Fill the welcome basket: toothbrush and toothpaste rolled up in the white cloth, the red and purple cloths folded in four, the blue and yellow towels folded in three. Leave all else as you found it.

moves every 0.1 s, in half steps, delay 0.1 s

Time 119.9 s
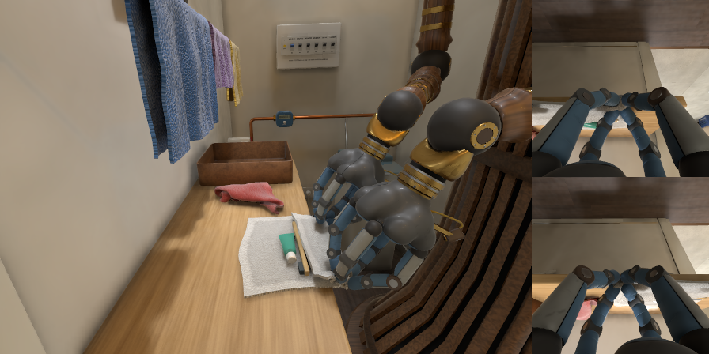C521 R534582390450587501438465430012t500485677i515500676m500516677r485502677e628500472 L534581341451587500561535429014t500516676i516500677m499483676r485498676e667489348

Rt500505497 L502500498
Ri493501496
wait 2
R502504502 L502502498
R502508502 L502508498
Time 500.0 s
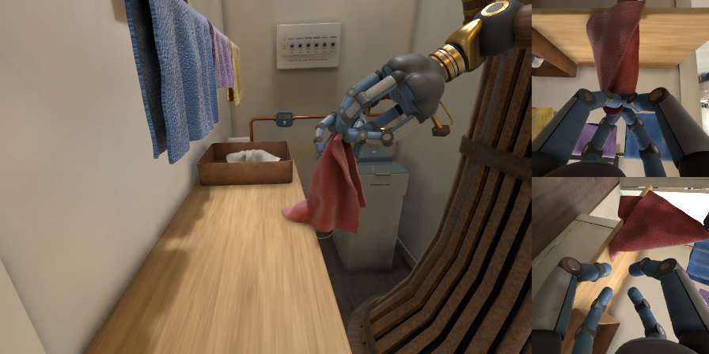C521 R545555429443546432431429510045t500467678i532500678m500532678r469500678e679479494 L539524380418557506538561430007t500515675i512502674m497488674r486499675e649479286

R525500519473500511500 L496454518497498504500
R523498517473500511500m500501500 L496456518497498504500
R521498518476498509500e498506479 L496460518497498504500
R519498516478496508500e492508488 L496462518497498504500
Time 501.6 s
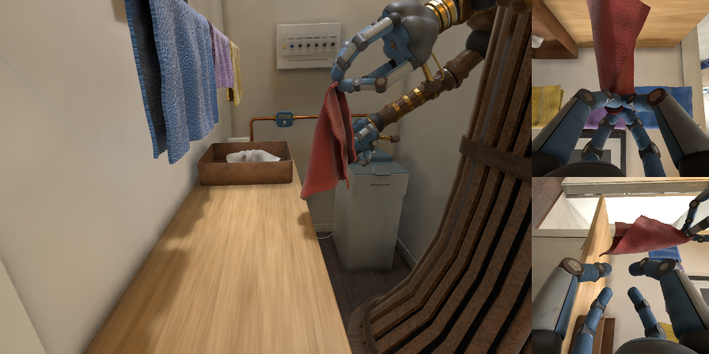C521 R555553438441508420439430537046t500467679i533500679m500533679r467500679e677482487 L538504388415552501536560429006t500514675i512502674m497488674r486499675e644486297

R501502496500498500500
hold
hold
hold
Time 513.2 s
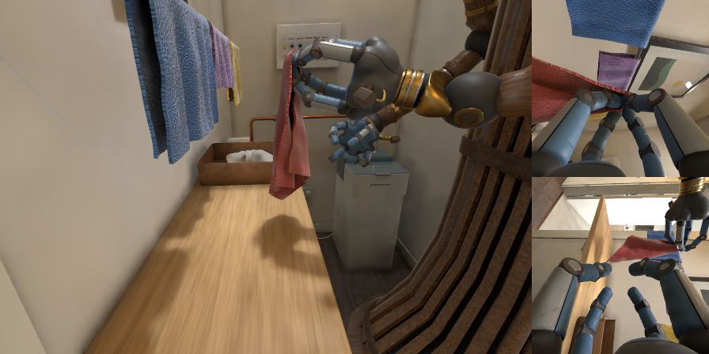C521 R555554437442508419439430536046t500467679i533500679m500533679r467500679e677482487 L515497383412479543481433428005t500513675i512501674m497489675r485499677e655480292

L500500500469492514500
L498500502471492514500e525506538
L498500502471494514500e523506537
L500500502473494515500e521506535
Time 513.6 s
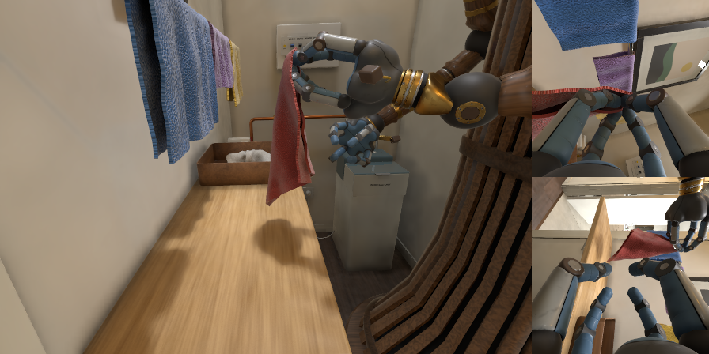C521 R555554437442508419439430536046t500467679i533500679m500533679r467500679e677482487 L515497383412479543492418443005t500513675i512501674m496489675r485500677e661481301

L502498500473494513500e520506531
L502498500475494511500e518504530
L500500502477496512500e516504530
L500500502480496510500
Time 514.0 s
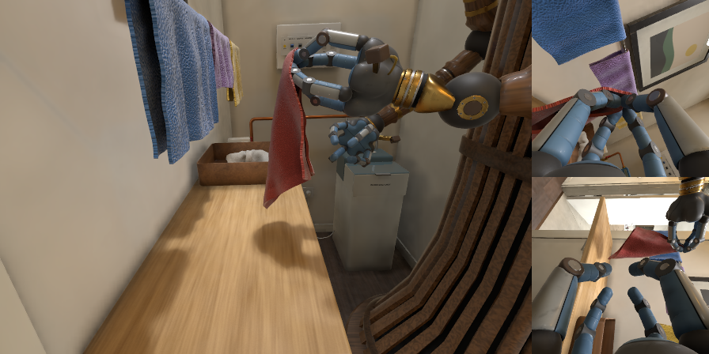C521 R555554437442509419439430536046t500467679i533500679m500533679r467500679e677482487 L515497383412479543503408460004t500513675i512501674m496489674r485500677e665483308

L500500500482496509500e513504527
L500498500482496509500
L498498500484496507500e510502522
L500500500489498506500
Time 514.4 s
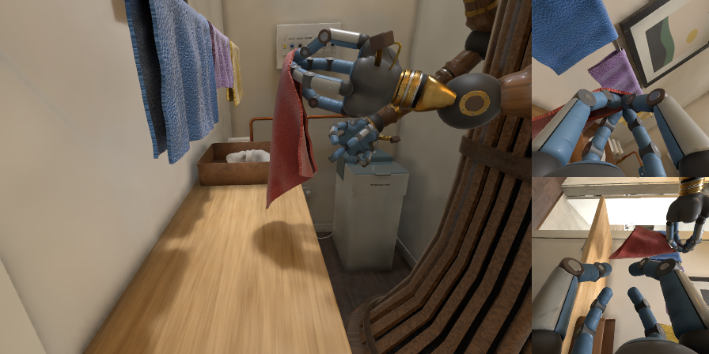C521 R555554437442509419439430536046t500467679i533500679m500533679r467500679e677482487 L515497383412479543510404473004t500513675i512501674m496489674r485500677e668483313

hold
L500500500
L500500500500500500500
hold
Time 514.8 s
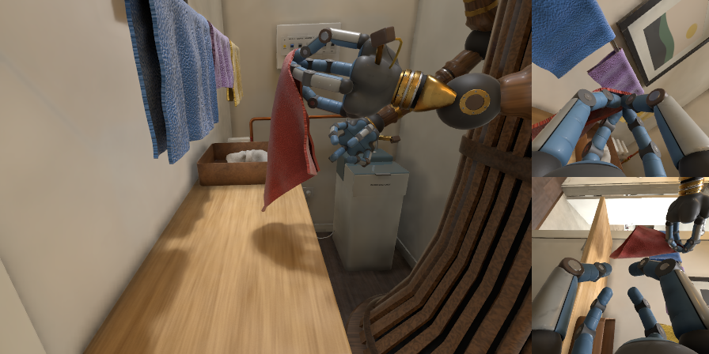C521 R555554437442508419439430536046t500467679i533500679m500533679r467500679e677482487 L515497384412479543511404475004t500513675i512501674m496489674r485500677e668483314

hold
hold
hold
hold
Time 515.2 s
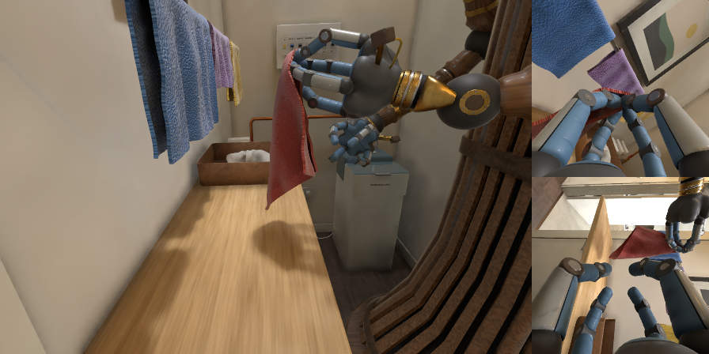C521 R555554437442508419439430536046t500467679i533500679m500533679r467500679e677482487 L515497384412479543511404475004t500513675i512501674m496489674r485500677e668483314

hold
hold
hold
hold
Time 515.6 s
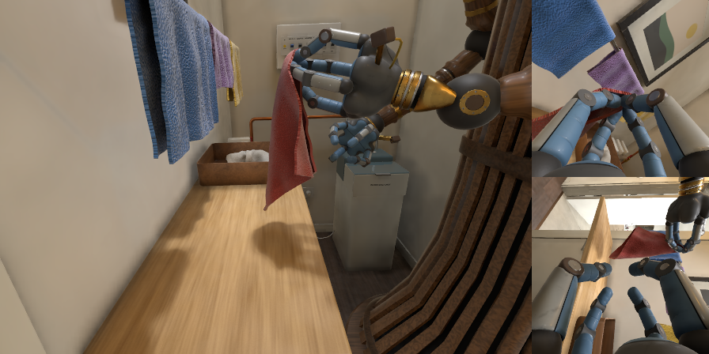C521 R555554437442508419439430536046t500467679i533500679m500533679r467500679e677482487 L515497384412479543511404475004t500513675i512501674m496489674r485500677e668483314

hold
hold
hold
hold
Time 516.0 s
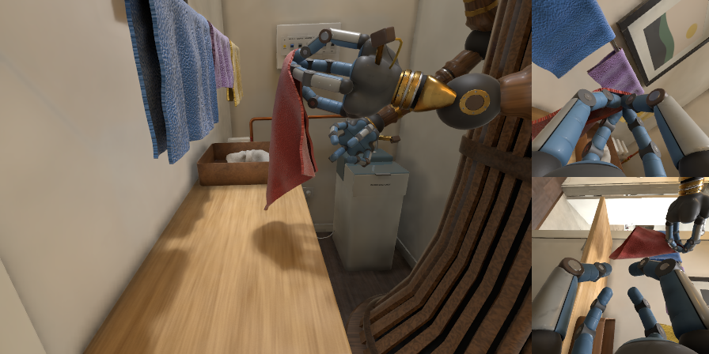C521 R555554437442508419439430536046t500467679i533500679m500533679r467500679e677482487 L515497384412479543511404475004t500513675i512501674m496489674r485500677e668483314

hold
hold
hold
hold
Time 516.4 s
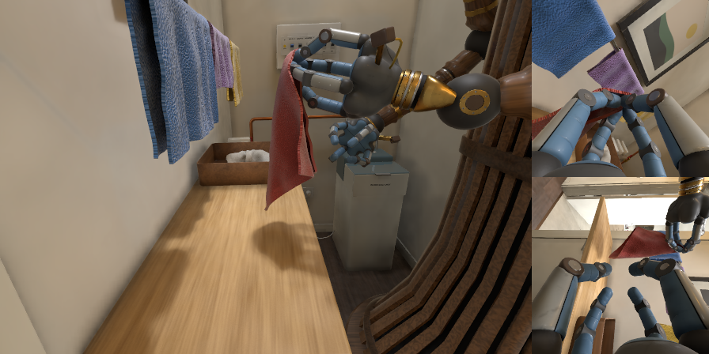C521 R555554437442508419439430536046t500467679i533500679m500533679r467500679e677482487 L515497384412479543511404475004t500513675i512501674m496489674r485500677e668483314

hold
hold
hold
hold
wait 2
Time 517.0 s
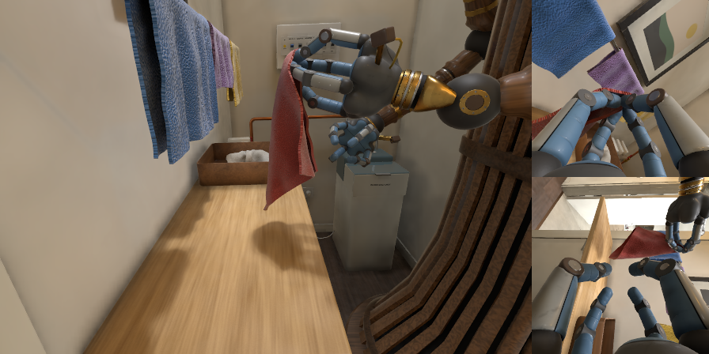C521 R555554437442508419439430536046t500467679i533500679m500533679r467500679e677482487 L515497384412479543511404475004t500513675i512501674m496489674r485500677e668483314

hold
hold
hold
hold
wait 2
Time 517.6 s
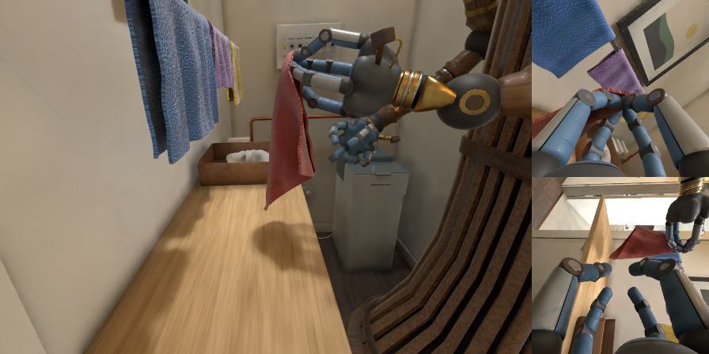C521 R555554437442508419439430536046t500467679i533500679m500533679r467500679e677482487 L515497384412479543511404475004t500513675i512501674m496489674r485500677e668483314

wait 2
L500498500503502496500e504498503
L500498500506504491500e504496499
L500500500509506486500
L500500500511506484500e503496486
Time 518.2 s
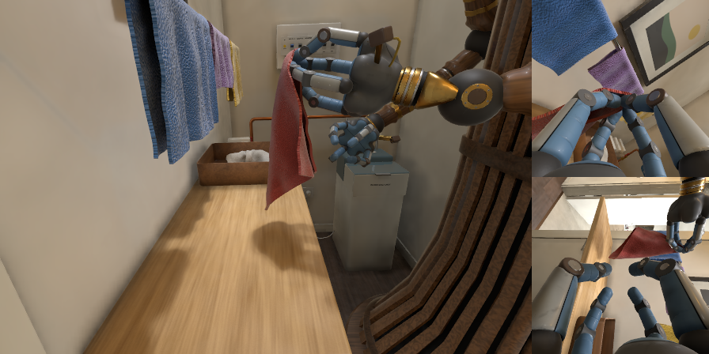C521 R555554437442508419439430536046t500467679i533500679m500533679r467500679e677482487 L515497384412483544504404471004t500513675i512501674m496489675r485500677e669482312

L500500500514506482500
L500500500517506479500
L500500500519506477500
L500500500519506475500
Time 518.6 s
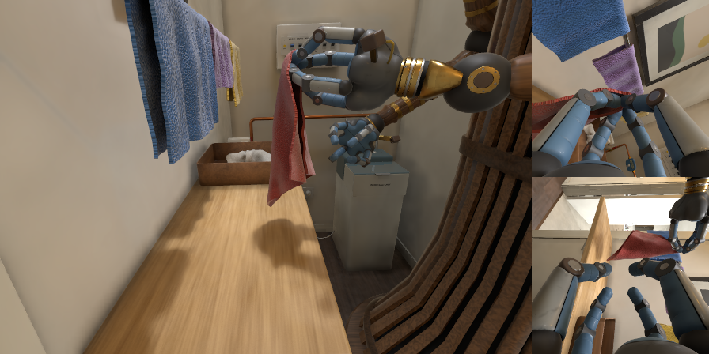C521 R555554437442508419439430536046t500467679i533500679m500533679r467500679e677482487 L515498384412491547488409459004t500513675i512501674m496489675r485499677e668481307

L500502500519506475500
L500500502520506473500
L500500502520504473500
L502498502522502474500
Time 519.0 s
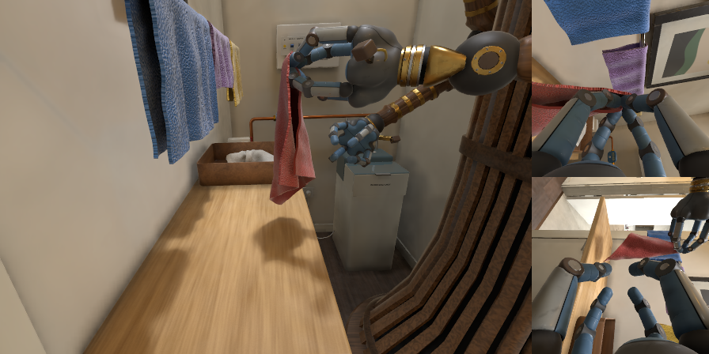C521 R555554437442508419439430536046t500467679i533500679m500533679r467500679e677482487 L515498384413501550469421447005t500513675i512501674m497489675r486499677e665479300

L502500502521500476500
L500500502519500475500
L500500502519500475500
L500500502519498477500
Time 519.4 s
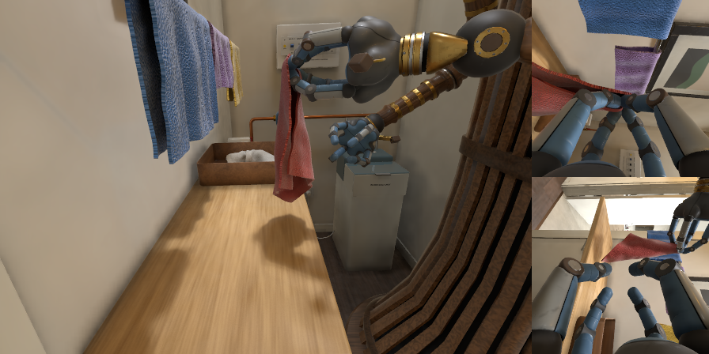C521 R555554437442508419439430536046t500467679i533500679m500533679r467500679e677482487 L515499385415510551455438436005t500513675i512501674m497488675r486499676e664478298

L500500502519496477500
L502498502519494477500
L501500504519492477500
L499500504519492477500
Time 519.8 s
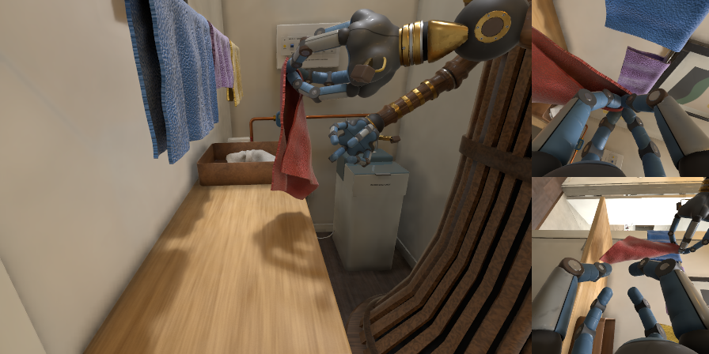C521 R555554437442509419439430536046t500467679i533500679m500533679r467500679e677482487 L515499385415517549448457426005t500513675i512502674m497489675r486499676e667480302

L499500504519492477500r512501493
L500500502519490477500
L500500502519488477500
L499500504519488477500
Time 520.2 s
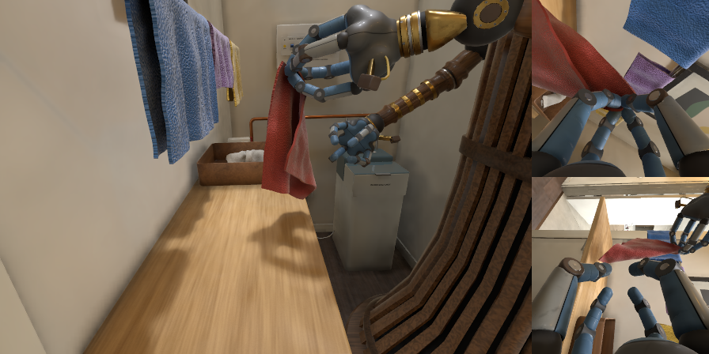C521 R555554437442509419439430536046t500467679i533500679m500533679r467500679e677482487 L515500386415525546449478417005t500513675i512502674m497488675r486499676e670482312

L501500504519488477500
L501500504519488477500
L499500504519486477500
L499500504518486479500t500495497
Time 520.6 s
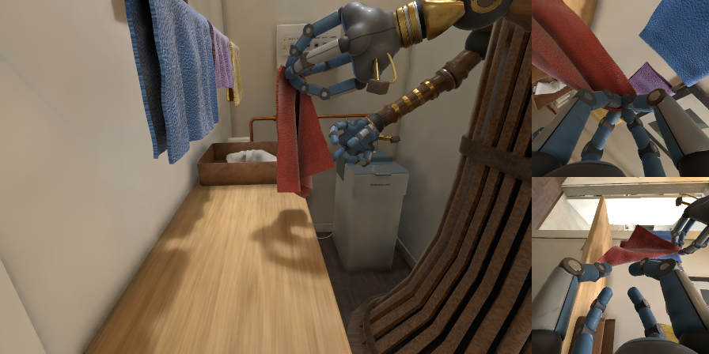C521 R555554437442508419439430536046t500467679i533500679m500533679r467500679e677482487 L515500387416534542456500410005t500513675i512503674m498489675r487499676e672484325

L500500502518484479500
L500500502518484479500
L500500502518484479500
L499500504518484479500
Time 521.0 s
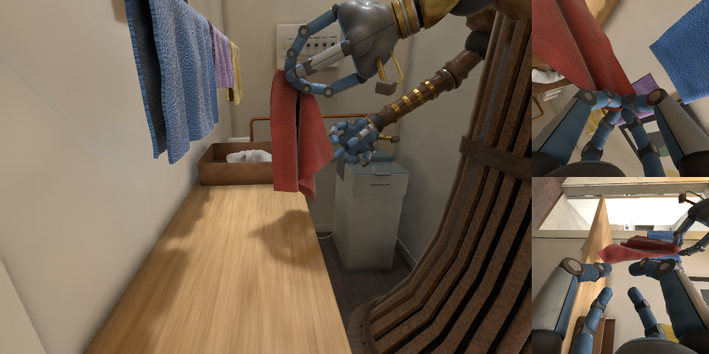C521 R555554437442508419439430536046t500467679i533500679m500533679r467500679e677482487 L515501387417543536471521407005t500513675i512503674m498489675r487499676e673485336

L499502504518482479500
L500502502518482481500e495504554
L500500502518484481500
L499500504518484481500
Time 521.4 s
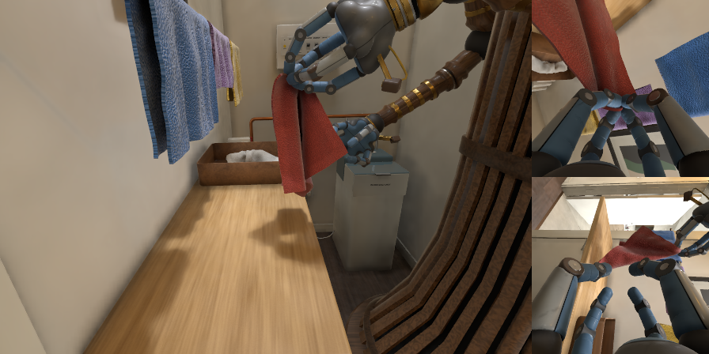C521 R555554437442508419439430536046t500467679i533500679m500533679r467500679e677482487 L515501388419549532485536408005t500513675i512503674m498489675r487499676e672486348

L499500504518482481500
L499502504518482481500e485506524
L500502502518482483500e481508504
L500502502516482483500e478510496
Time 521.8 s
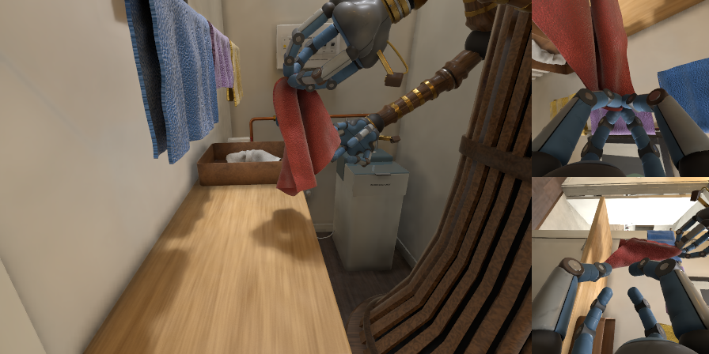C521 R555554438442508419439430536046t500467679i533500679m500533679r467500679e677482487 L515502389422556528504549413005t500513675i512503674m499489675r488499676e669488353

L498500500510488490500
Lt500494497i491497495
hold
hold
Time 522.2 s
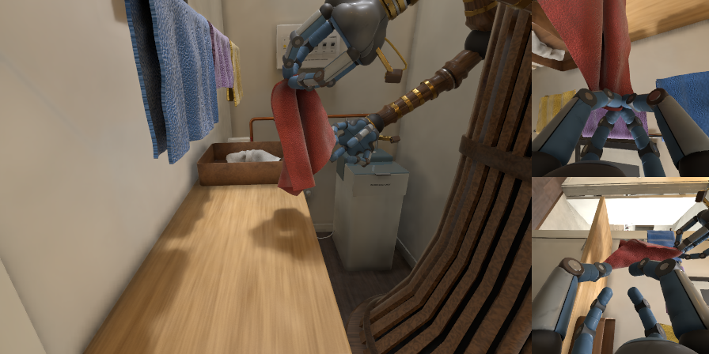C521 R555554437442508419439430536046t500467679i533500679m500533679r467500679e676482487 L515502389423558526511552416006t500513676i512503674m499488675r488499676e667489353

hold
Lm501510495
Li490497495
L500500500503498496500e495506495
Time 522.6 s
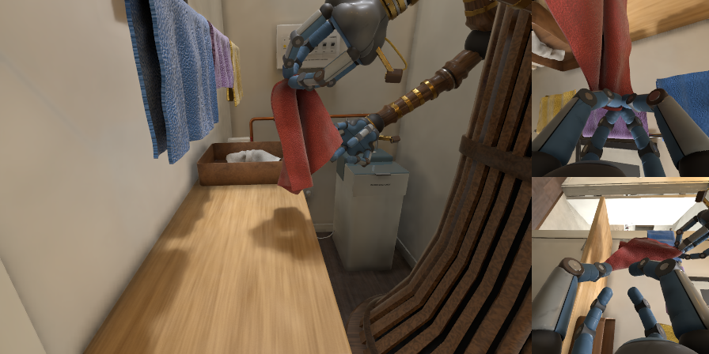C521 R555554437442508419439430536046t500467679i533500679m500533679r467500679e677482487 L515502389423558526511552416006t500513676i512503675m499488675r488499676e667489353

L500502502510490490500m501510494e485510493
L500502502515482485500t500494497e478512498
L499502504518478483500
L499502504518478483500r511501493e473514501
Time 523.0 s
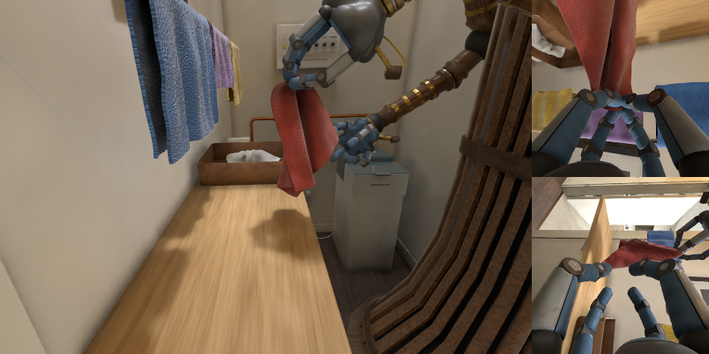C521 R555554437442509419439430536046t500467679i533500679m500533679r467500679e677482487 L515503390426563524526559423005t500513676i511504675m499489675r488499676e663491353

L497502505517478485500e467516491
L497502504517478485500t500493496m501510494
L499502504516478483500e466512497
L499502504515478485500e463514491
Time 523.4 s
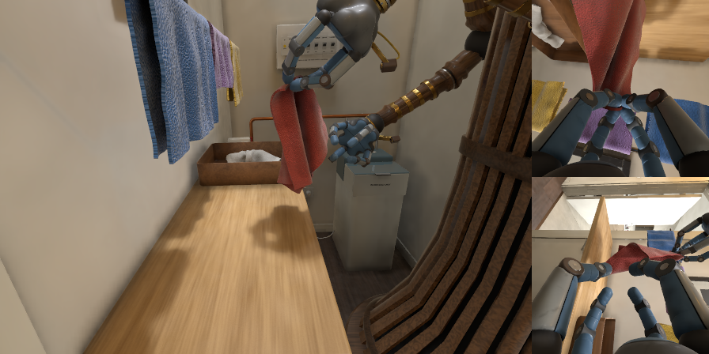C521 R555554438442508419439430536046t500467679i533500679m500533679r467500679e677482487 L515503391431569520546564438005t500513676i512504675m499488675r488499675e656494352

L497502504515476485500i490496494
L497502504517476485500
R500498500 L497500504517476487500
L499502504515476487500
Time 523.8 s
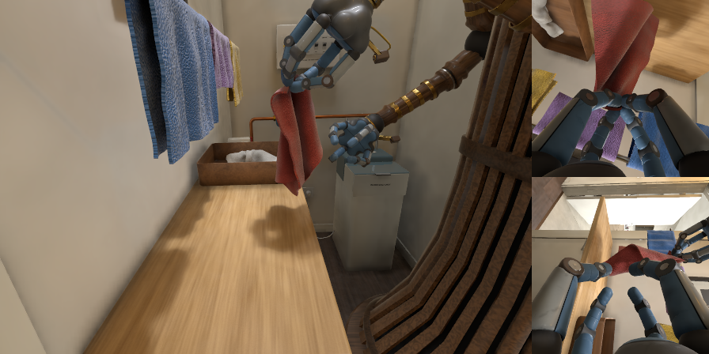C521 R555554438442509419439430536046t500467679i533500679m500533679r467500679e677482487 L514504392435574516563564456005t500513676i512504675m500488675r488499675e650496354

L500502502515476487500
L500500502515476489500
L500500502514476491500
L498500500514476491500
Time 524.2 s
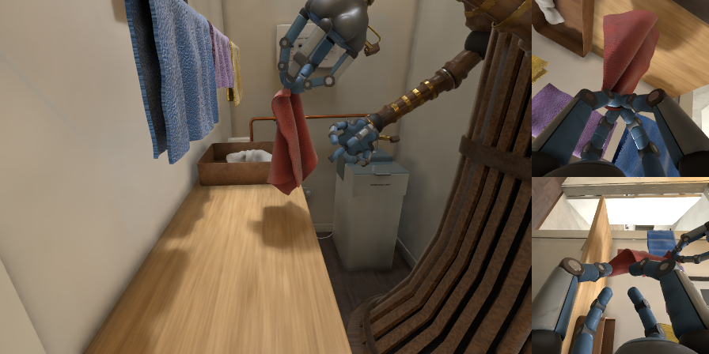C521 R555554438442508419439430536046t500467679i533500679m500533679r467500679e677482487 L514504393439578513575562476005t500513676i512504675m500488675r488499675e645497356

L500500500514476491500
L500500502514476491500
L500500502514474491500
L500500500516474491500
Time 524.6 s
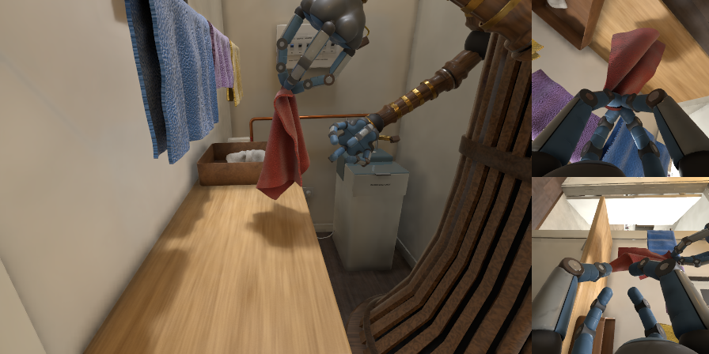C521 R555554438442508419439430536046t500467679i533500679m500533679r467500679e677482487 L514505394443581510582558498005t500513676i512504675m500488675r489499675e640498357

L498500500516472493500
L498498500516470493500
L500498500516470493500e489500514
L500500500516470493500
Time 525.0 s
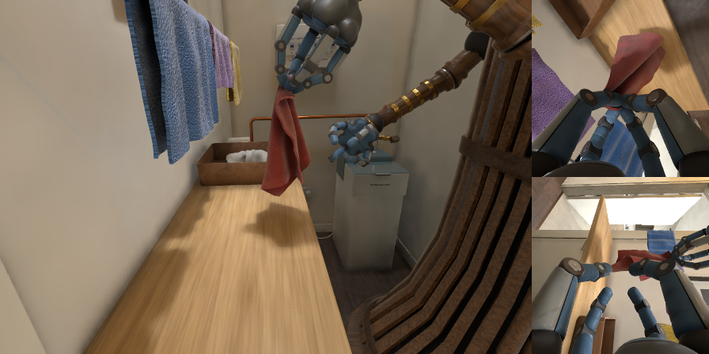C521 R555553438442508419439430536046t500467679i533500679m500533679r467500679e677482487 L513505394446584507582551527005t500513676i512504675m500488675r489499675e636499359

L500500500518470493500
L500500500518470493500
L500500498515468495500
L500498500515470495500
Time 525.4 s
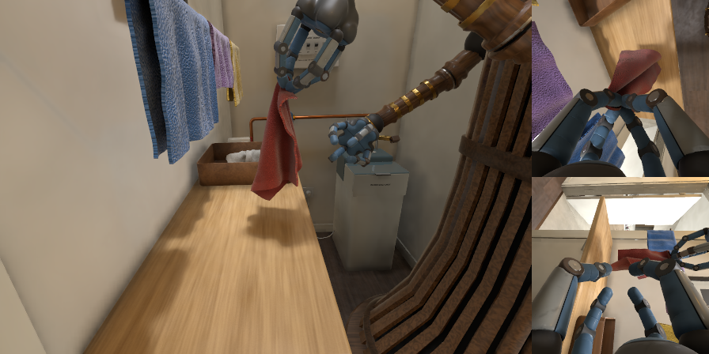C521 R555554438442508419439430536046t500467679i533500679m500533679r467500679e677482487 L513505394448585505576543549005t500513676i512504675m500488675r489499675e633499360

L500498498515470495500
L500500498513472495500
L498500500513472496500
L498500500513474496500
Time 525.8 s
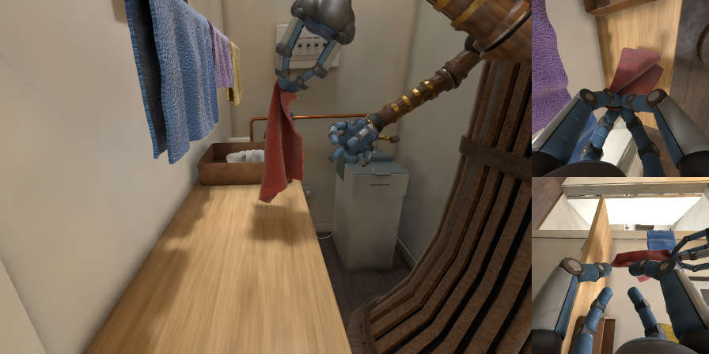C521 R555554438442508419439430536046t500467679i533500679m500533679r467500679e677482487 L513505395451587503563534569005t500513676i512504675m500488675r489499674e629500360

L500500498511478496500r509501495
L502498498509480498500
L500498498508480500500
L500498498508484500500
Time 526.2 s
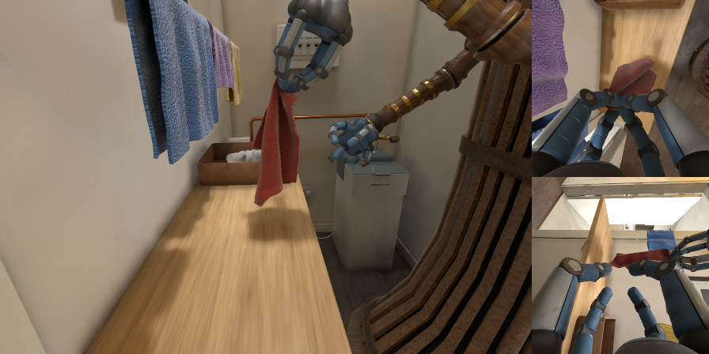C521 R555554438442508419439430536046t500467679i533500679m500533679r467500679e677482487 L512505395452588501551527581006t500513676i512504675m501488675r490499674e627500360

L502498498506488499500
L502498498504490499500
hold
hold
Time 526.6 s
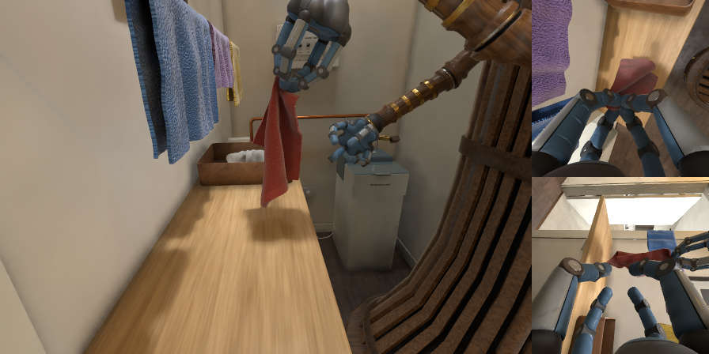C521 R555554438442508419439430536046t500467679i533500679m500533679r467500679e677482487 L512505395453588500545524586006t500513676i512504675m501488675r490499674e625500360

hold
hold
hold
L503498496
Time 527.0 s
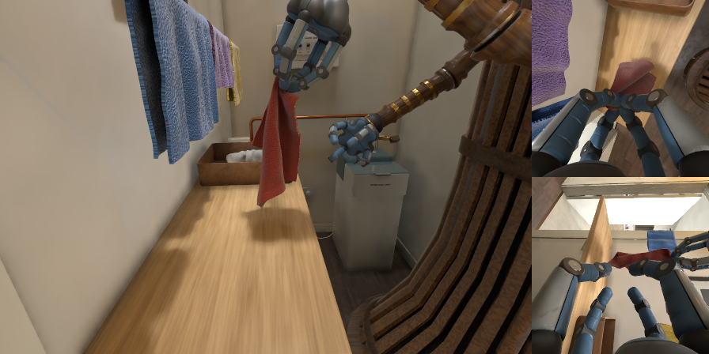C521 R555554438442508419439430536046t500467679i533500679m500533679r467500679e677482487 L512505395453588500546524586006t500513676i512504675m501488675r490499674e625500360

hold
hold
hold
hold
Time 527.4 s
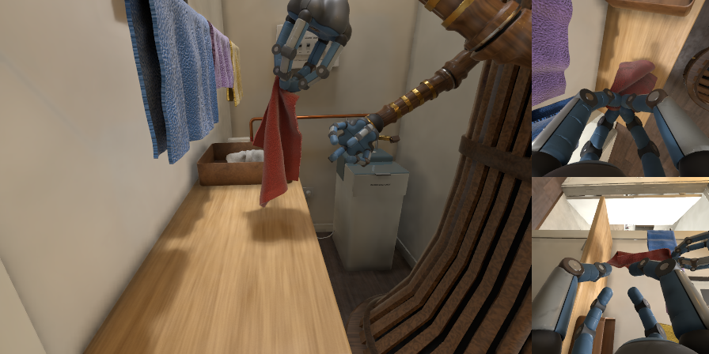C521 R555554438442508419439430536046t500467679i533500679m500533679r467500679e677482487 L512505395453588500546524586006t500513676i512504675m501488675r490499674e626500360

hold
hold
hold
hold
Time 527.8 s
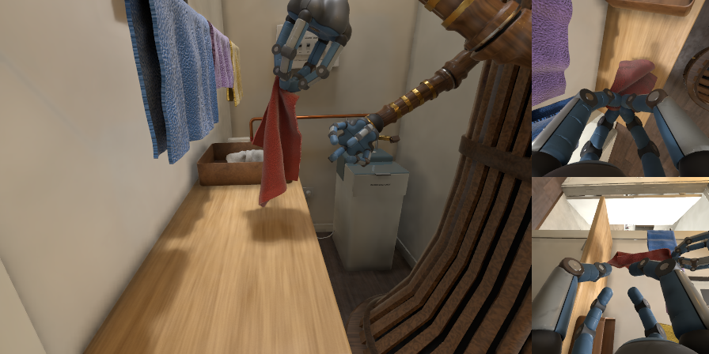C521 R555554438442508419439430536046t500467679i533500679m500533679r467500679e677482487 L512505395453588500546524586006t500513676i512504675m501488675r490499674e626500360

hold
hold
hold
hold
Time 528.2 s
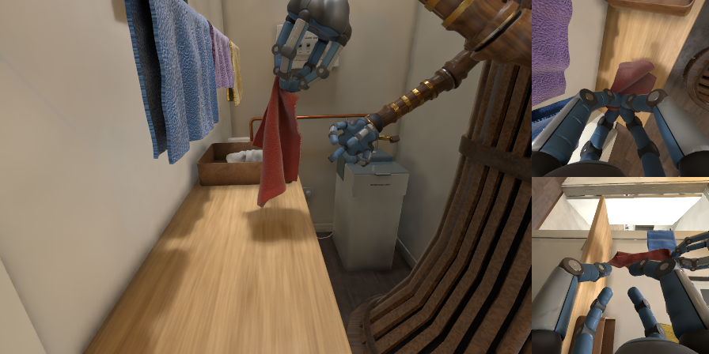C521 R555554438442508419439430536046t500467679i533500679m500533679r467500679e677482487 L512505395453588500546524586006t500513676i512504675m501488675r490499674e626500360

hold
hold
hold
hold
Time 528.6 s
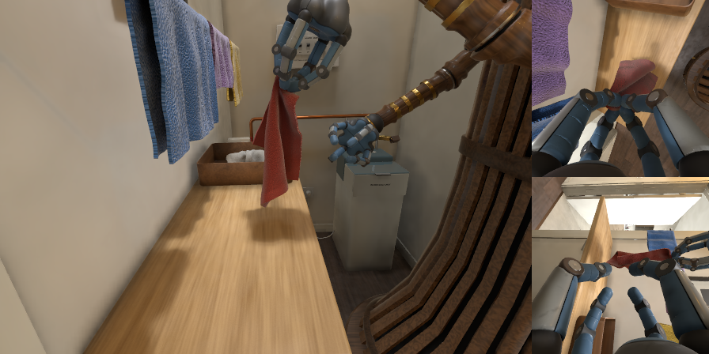C521 R555554438442508419439430536046t500467679i533500679m500533679r467500679e677482487 L512505395453588500546524586006t500513676i512504675m501488675r490499674e626500360

hold
hold
hold
R495498495500504500500 L502500502502496500500
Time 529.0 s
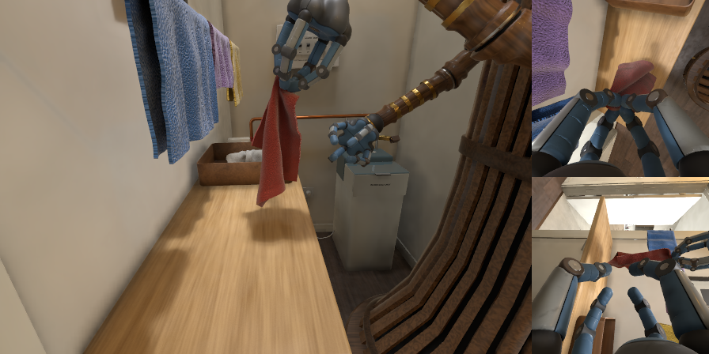C521 R555554438442508419439430537046t500467679i533500679m500533679r467500679e677482487 L512505395453588500545524586006t500513676i512504675m501488675r490499674e626500360

R486498491500510500500 L500500508502492500500
R480498488502514500500 L500498512500490500500
R476498485502514498500 L497498516500488500500
R475498485500516498500 L496500518500488500500
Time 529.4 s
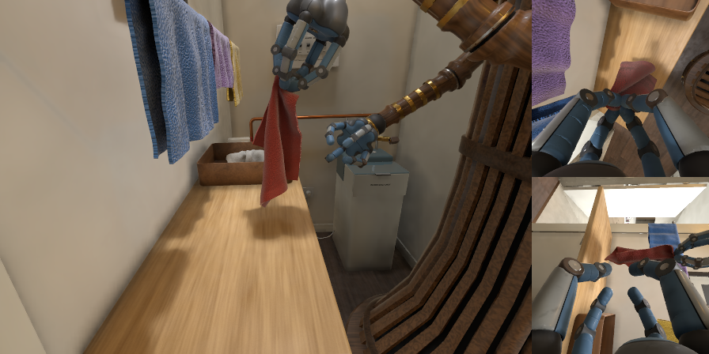C521 R550553435434509426443430542046t500467679i533500679m500533679r467500679e678482483 L512505398453588496538524589006t500513676i512504675m501488675r490499674e621500358

R471498484500520500500t500501500r501500500e506500471 L496500520500488500500
R469498483502522500500e506500469 L497498524500486500500
R467496481502522498500e506502462 L497498524502484500500
R465496481500522498500 L495500524502484500500
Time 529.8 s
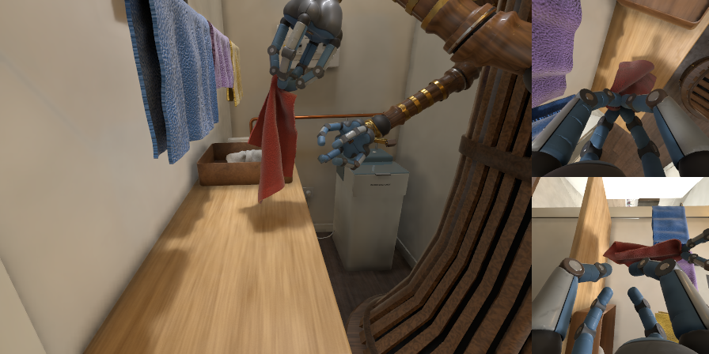C521 R543553433424510436449430549045t500468679i533500679m500532679r468500679e679483475 L511505403453588492529524593006t500513676i512504675m501488675r490499674e610501353

R465496481500522498500 L496500522500484500500
R471498484502520498500 L496500518500486498500
R475498485502516500500 L498498518502488498500e456494497
R478498487500514500500 L498496518502490500500e475496513
